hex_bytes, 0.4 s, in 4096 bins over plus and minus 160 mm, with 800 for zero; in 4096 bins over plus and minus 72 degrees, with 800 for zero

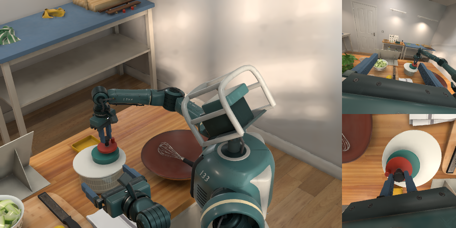R -327 1140 1583, -1 100 0, -58 0 -81, 28. L -200 777 901, -61 7 79, 79 4 61, 110. Base. Camera 1345, -3 55 84, 100 5 0

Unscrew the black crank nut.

7FE8037AF7F980077B9C4800800800800800800000800800800
